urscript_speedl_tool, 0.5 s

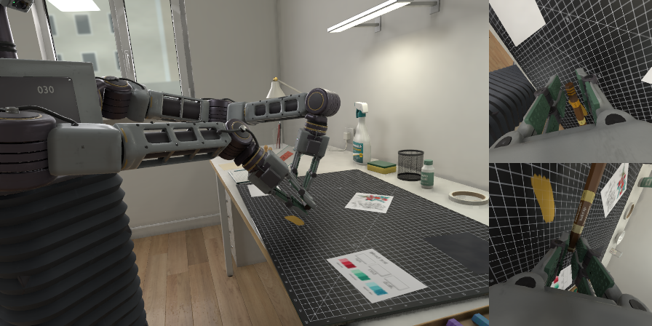R 121 268 689, 68 73 -2, 73 -68 -4, 15. L 142 261 853, -30 95 4, 95 30 -4, 30. Camera 346, -2 22 97, 100 8 0

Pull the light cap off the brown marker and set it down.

speedl(in_tool([0.000, 0.000, 0.000, 0.00, 0.00, 0.00]), a=5) # right
rq_move(255) # right
speedl(in_tool([-0.081, 0.000, -0.008, -0.01, -0.28, 0.00]), a=5) # left
rq_move(187) # left
